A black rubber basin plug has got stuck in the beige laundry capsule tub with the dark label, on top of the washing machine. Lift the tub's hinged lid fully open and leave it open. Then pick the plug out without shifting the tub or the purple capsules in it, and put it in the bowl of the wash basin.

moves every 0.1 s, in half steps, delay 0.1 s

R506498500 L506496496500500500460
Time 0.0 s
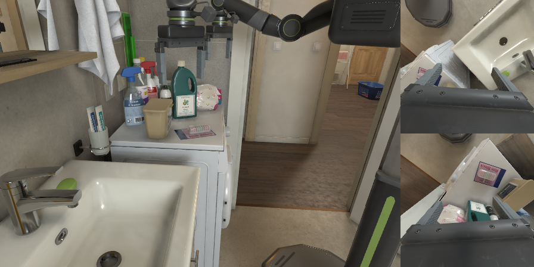C523 R518531525500600500424500435110e585499504 L487532413500600500424500435110e509440353

R506498502 L506498502502498502460e503558474
R506498506 L503502518504494508460
R506498506502502500500 L501506528504492510500
R508498510 L499512546507488516468
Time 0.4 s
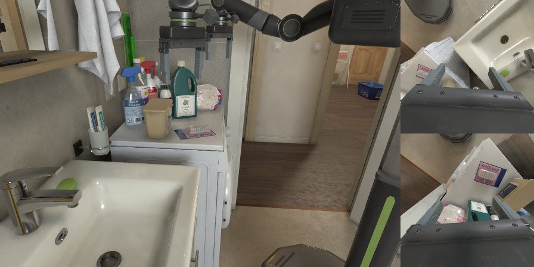C523 R519531526501600500424501435110e586499504 L487532416497600502426499432089e510453348

R511500516500502500500 L498516568509484522500
R511500522500504500500 L499518584511482524500
R511500524502504500500 L497520590513480526500
R513500524502504500500 L497520588513480526500
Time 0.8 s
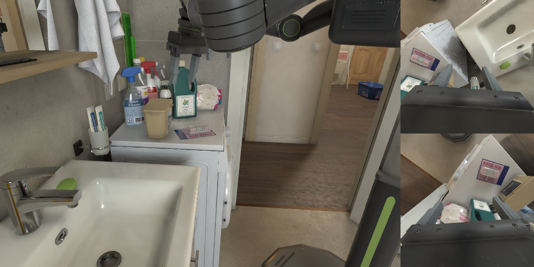C523 R520531529501600501423501437110e586499506 L485536431481598508436494424064e511494355

R515498524502504500500 L499520584513480526500
R515498524502504500500 L499520582513480526500
R515498524504504498500 L499520582511480526500
R515498524504504498500 L497518582511480526500
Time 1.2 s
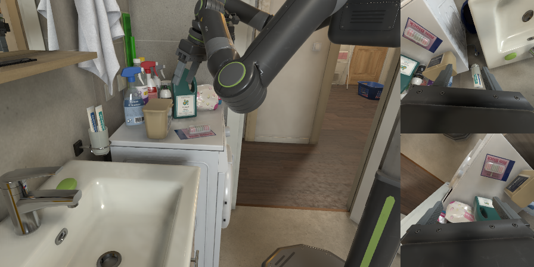C523 R522531535501600503421503439110e587499509 L484541450462591512450491414064e521527381

R515498526502504500500 L497518582513480526500
R517498527502504500500 L497520580513480526500
R517498525502504500500 L497520580511480528500
R515498524502504500500 L497518580511480528500
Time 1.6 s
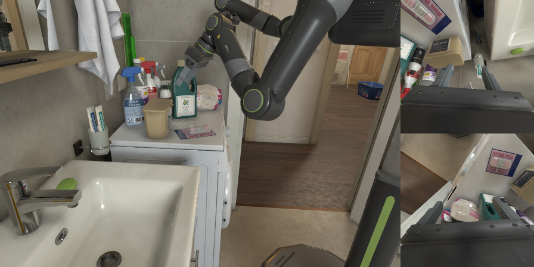C523 R524531540502600504419505442110e588499512 L483545467446583513465492407064e541543408

R515498524502504498500 L497518580511480528500
R515498522502504498500 L497518580511482528500
R513498520504504500500 L497520578513482526500
R513498518504504500500 L496518568511484524500
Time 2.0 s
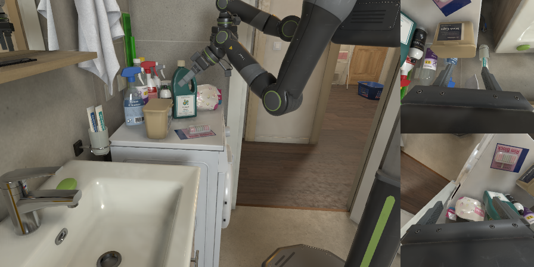C523 R527531547504600506417506445110e589499515 L482550487428568509483495402064e560546429

R513498516502504500500 L498514556509486520500
R512498514 L499510538506492514500
R510498512500502500500 L501506524504496510500
R508498508 L500502510
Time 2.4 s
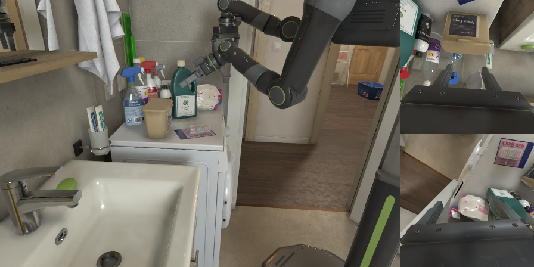C523 R529531550504600507416507447110e590500517 L481553499419558506493499400064e567544439

L502500502
R504498498502500500500
hold
hold
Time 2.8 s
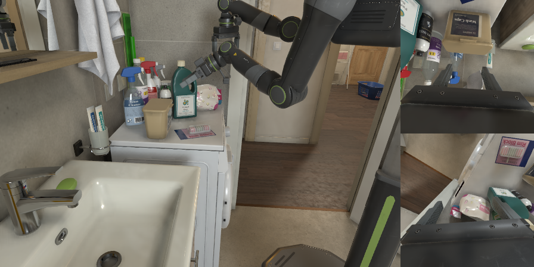C523 R529531551504600508415508447110e591500518 L481553500418557505493500400064e568543440

hold
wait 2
R508496498 L504496498
hold
L504498498
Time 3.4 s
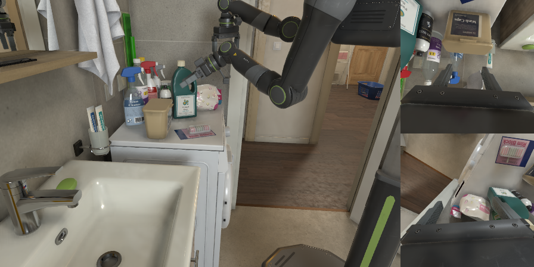C523 R529531551504600508415508447110e591500518 L481553500418557506493500400064e568543440

hold
hold
L502500500
R504508500e498502506 L502508500e492508504
R504524500e498518506 L502522498e492524504
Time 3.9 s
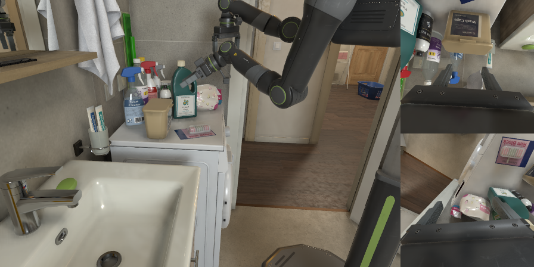C523 R530531551504600508415508447110e591500517 L481553499418558506493500400064e568543440

R504540498e498532506 L502538498e494536502
R504548498e500536504 L502548500e496540502
R504546498e500536504 L502546500e496538502
R504538498e498532506 L504538498e494538502
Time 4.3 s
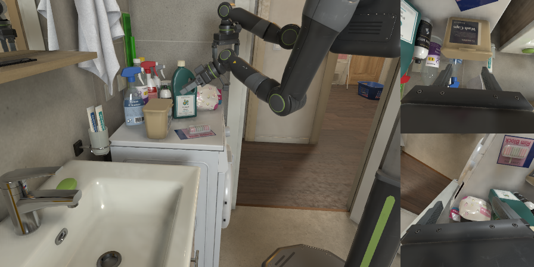C523 R530538551504600508415508447110e591508517 L481560499418557506493500400064e568551439

R504536498e498532506 L504536498e494538504
R504536498e498532506 L504538498e494538504
R504530500e498530506 L502530500e492536506
R504516500e496518508 L502516500e492528508
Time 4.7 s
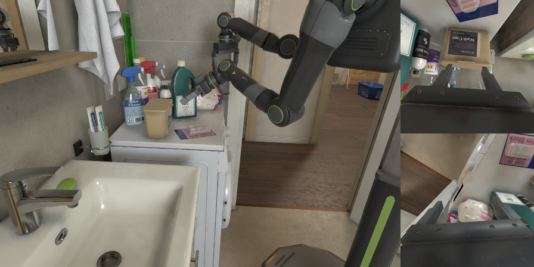C523 R530549551504600508415508447110e591517517 L481571499418557505493500400064e568560439

hold
R504498498
hold
hold
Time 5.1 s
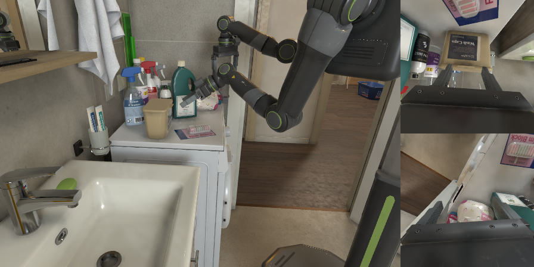C523 R530551551504600508415508447110e591520518 L481573500418557506493500400064e568563440

L500500500
L488506500
L474510501
L468512501
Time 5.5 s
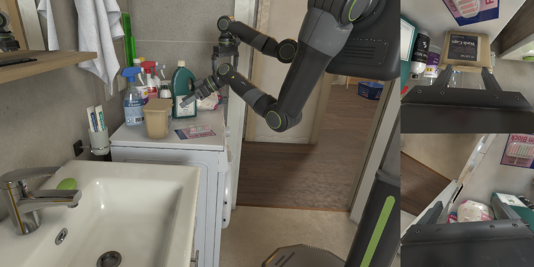C523 R530551551504600508415508447110e591520518 L480574500418557506493500400064e566563439

L470514501
L472514501
L476510501
L488504500
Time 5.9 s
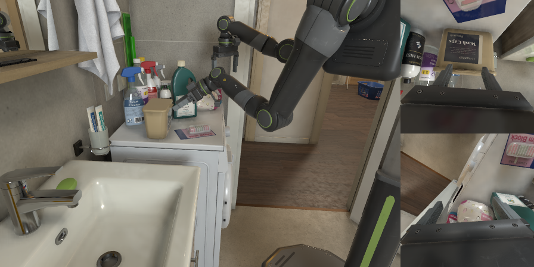C523 R529551551504600508415508447110e591520518 L473577500418557505493500400064e559563438

L498500500
hold
L504498500500502500474
hold
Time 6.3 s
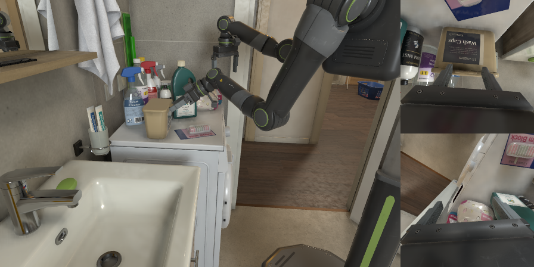C523 R530551551504600508415508447110e591520518 L471578500418557506493500400064e557562438

hold
hold
hold
hold
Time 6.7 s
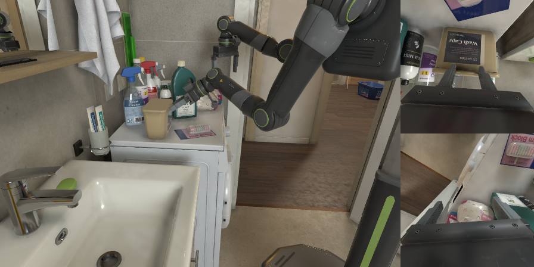C523 R530551551504600508415508447110e591520518 L471578500418558506492500400049e557562438

hold
L502490500500500492500
L502482500499500482500
L502476500497500474500
L500474500497500470500
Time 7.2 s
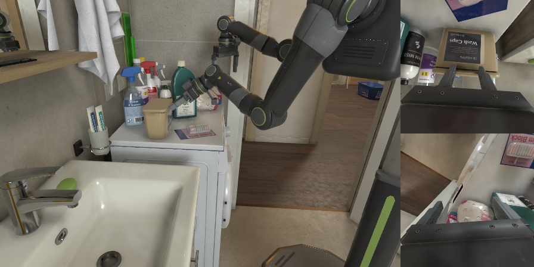C523 R530551551504600508415508447110e591520518 L471577500421561506492500400049e554561439

L498472500497500470500
L498472498497500470500
L498476498497500472500
L498480500499500474500
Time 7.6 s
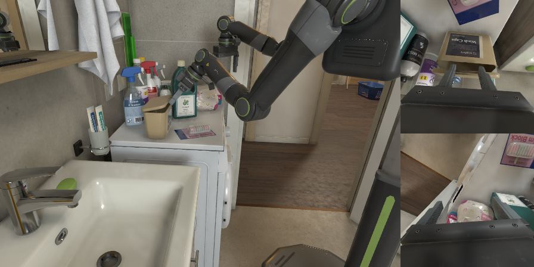C523 R530551551504600508415508447110e591520518 L470571500441580504492500400049e540555441

L500484500499500478500
L502486500499500484500
L502492500500500492500
hold
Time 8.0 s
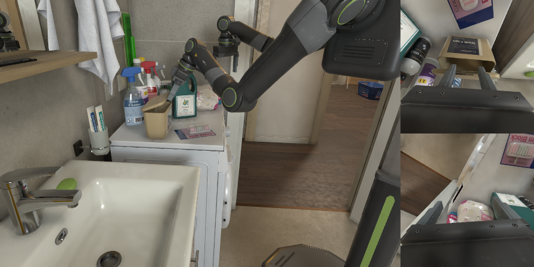C523 R529551551504600508415508447110e591520517 L469568500455589503492500400049e531549443

hold
L504500498500500500513
hold
hold
hold
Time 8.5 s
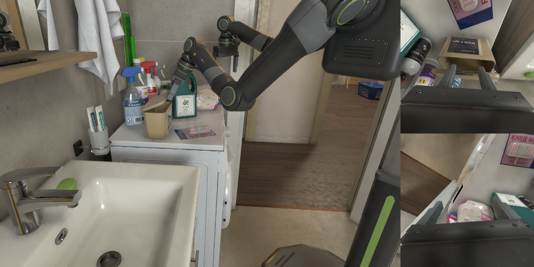C523 R530551551504600508415508447110e591520517 L469567500456590503492500400053e530549443

hold
L502496500
L504498500
L506508498500500506500
L506518498500500510500
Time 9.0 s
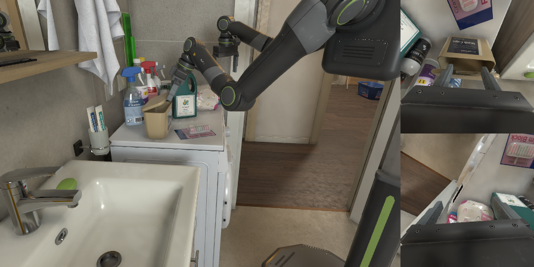C523 R529551551504600508415508447110e591520517 L469568500456590503492500400062e530549443

L494508498502502510500
L478488501
L464466503500500504500
L456448503
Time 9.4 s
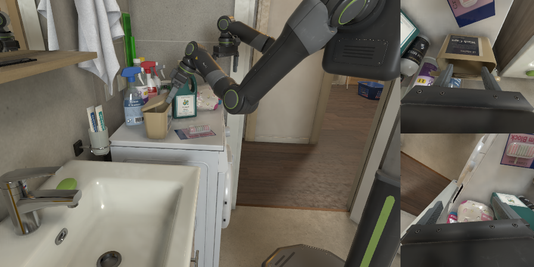C523 R530551551504600508415508447110e591520517 L467569500451587505491500400062e531550441

L448444504500500496500
L442452506500500492500
L444468504500500492500
L452482504500500492500
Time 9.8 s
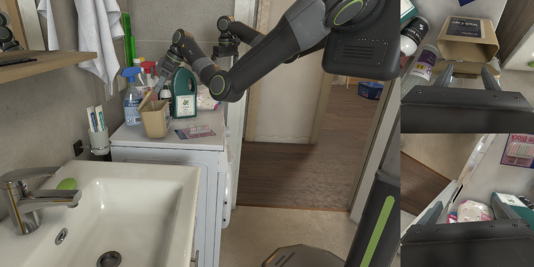C523 R529551551504600508415508447110e591520517 L456560501452588504492500400062e520540444

L460490503500500494500
L466494503500500496500
L468500501500500496500
L476504501500500494470
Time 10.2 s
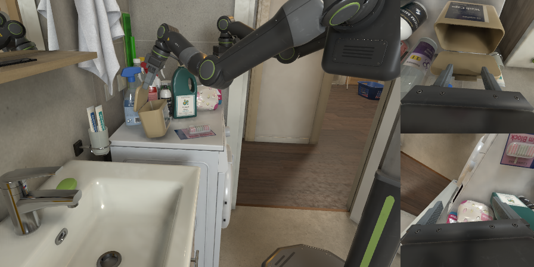C523 R529551551504600508415508447110e591520517 L444557502458591503492500400062e512530446

L506514500500500488500
L536524497499500480500
L558534494497500472500
L562534494497500470500
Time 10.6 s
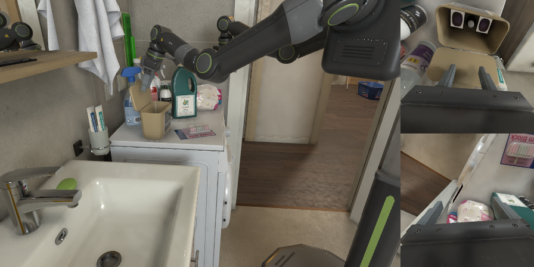C523 R529551551504600508415508447110e591520517 L444561502467594503492500400043e510527447

L552528494497500476500
L536518495499500484500
L520508497500500492500
hold
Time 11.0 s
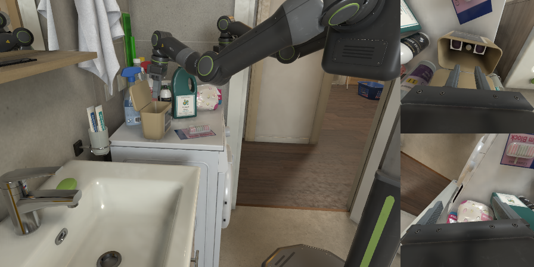C523 R530551551504600508415508447110e591520517 L455567501485599501492500400032e511529447

hold
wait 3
L506496498
hold
hold
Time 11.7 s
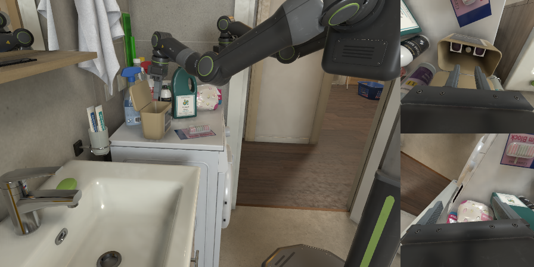C523 R529551551504600508415508447110e591520517 L455567501486599501492500400032e511529447

hold
L500530498500506500500
L496562498500512498500
L496580496500514498500
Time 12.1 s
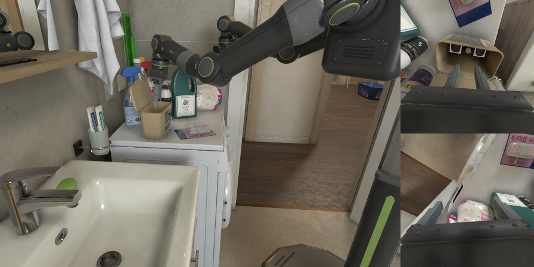C523 R530551551504600508415508447110e591520517 L455573501486599501489500401032e512529446

L496580498500514500500
L498576498
L502566498502504502500
L504554498
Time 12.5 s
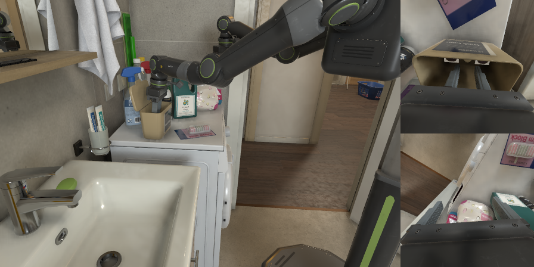C523 R529551551504600508415508447110e591520517 L453589501487599502481499402032e513530448

L506544498
L506534498
L506526498
L506510498
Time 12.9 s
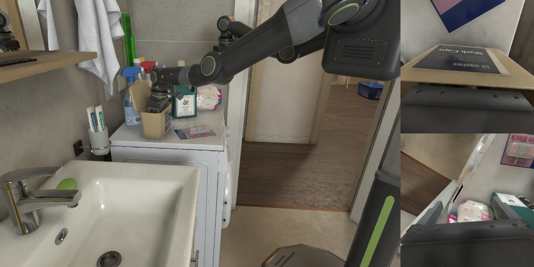C523 R530551551504600508415508447110e591520517 L453601501487599503480500402032e514529450

hold
hold
L508494494500500500480
hold
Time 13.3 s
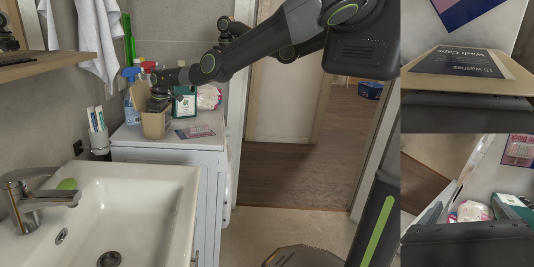C523 R530551551504600508415508447110e591520517 L453602501487599503480500402032e514527452

L506496496
hold
hold
hold
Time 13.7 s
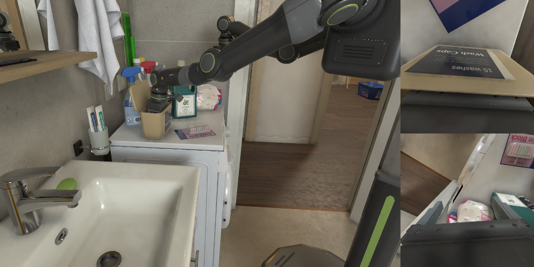C523 R529551551504600508415508447110e591520517 L453602501487599503480500402020e513527452

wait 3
L508470496
L510446494500498502500
L510432492
L508424494500500504500
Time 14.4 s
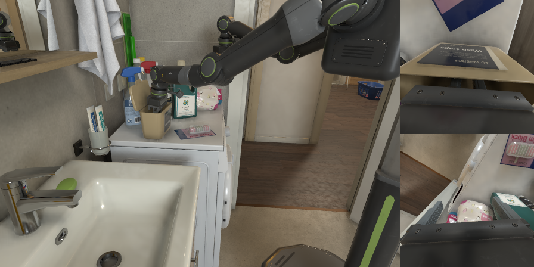C523 R529551551504600508415508447110e591520517 L453597501486599503481500402020e514531448

L504410498500500506500
L502398498500500506500
L502394490500500506500
L501402478500500506500
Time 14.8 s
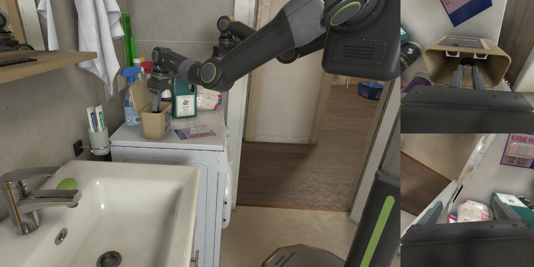C523 R530551551504600508415508447110e591520517 L453578500482598504481500402020e513533444

L500430446500498506500
L499460414502496506500
L497484396502496506500
L495496394500498504500
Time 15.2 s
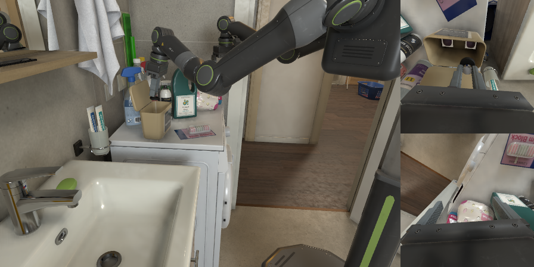C523 R530551551504600508415508447110e591520517 L453562489477597504482500402020e510535433

L497502396500498504500
L499506396500496506500
L499514398
L499522398500498498500
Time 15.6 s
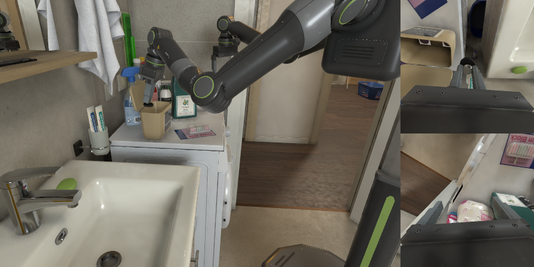C523 R529551551504600508415508447110e591520518 L451563466473596504484500401020e508539410

L499528400
L499532402500498498500
L501534402500498496500
L501534402500498496500
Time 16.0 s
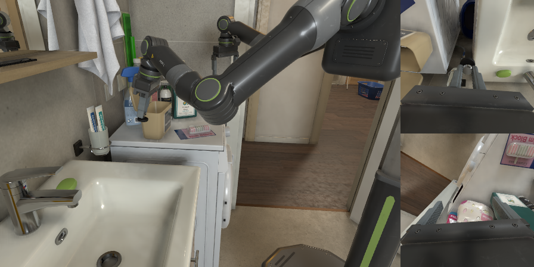C523 R529551551504600508415508447110e591520518 L450569443474596504486500401020e509536385

L499534402498498498500
L499536404498498498500
L501536404500498498500
L501536404500498498500
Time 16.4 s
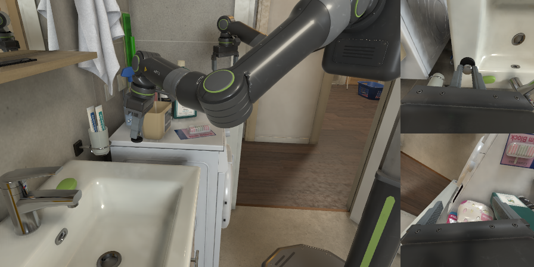C523 R530551551504600508415508447110e591520518 L450578422477597503487500401020e512529365

L501540404500498498500
L499546408500496498500
L499556418500498496500
L502562426498498496500
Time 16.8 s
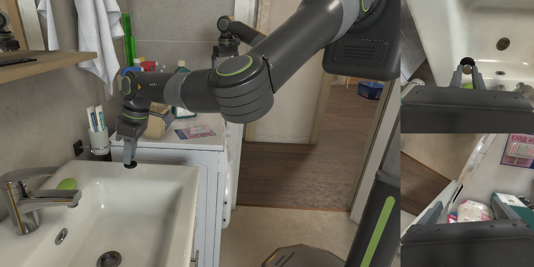C523 R530551551504600508415508447110e591520518 L449586403478598503489500401020e517521352

L502570438498498496500
L502576452
L503584464500500496500
L503586474500500496500
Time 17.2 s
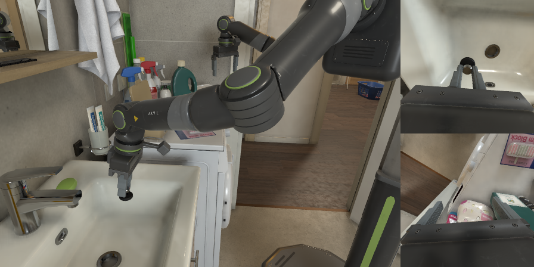C523 R529551551504600508415508447110e591520518 L449604386482598502490500401020e521527352

L503586482498500496500
L504580486
L504560490498500498500
L504538494
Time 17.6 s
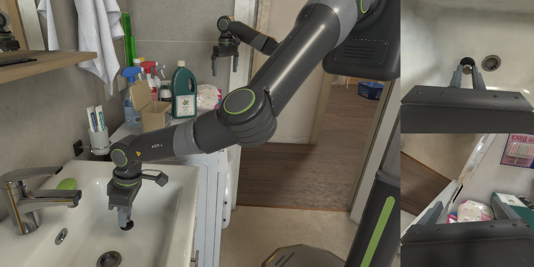C523 R529551551504600508415508447110e591520518 L449624381485599502490500401020e522538363

L504516498500500500500
L504502498
hold
hold
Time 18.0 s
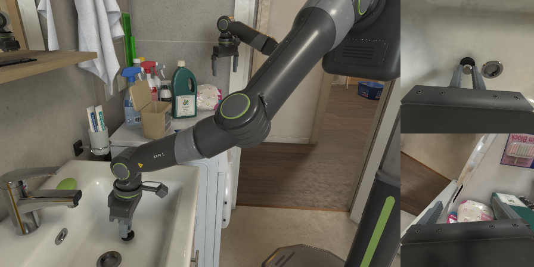C523 R530551551504600508415508447110e591520518 L449629380486599501490500401020e521540367

hold
hold
L502496502
hold
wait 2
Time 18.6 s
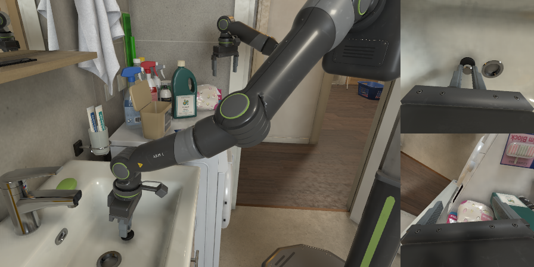C523 R530551551504600508415508447110e591520518 L449629380486599501490500401020e521540368

L504500500
L504504500
L502506500
L502506500
L504506500
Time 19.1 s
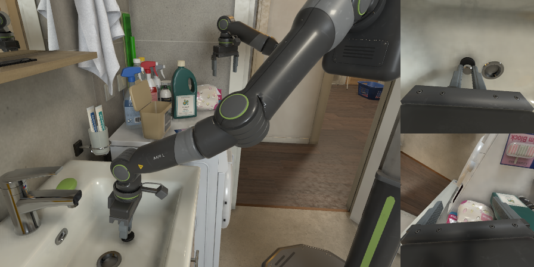C523 R530551551504600508415508447110e591520518 L449631380486599501490500401020e521541369

L504506500
L504496500
hold
hold
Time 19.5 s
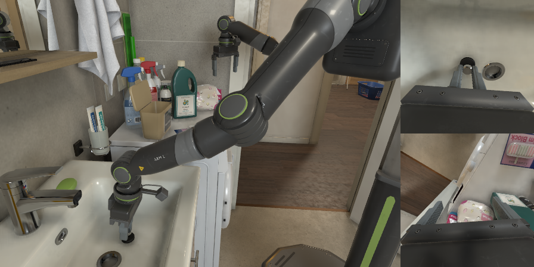C523 R530551551504600508415508447110e591520518 L449632380486599501490500401020e521541370

hold
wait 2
L504496500500500500522
L502496500
hold
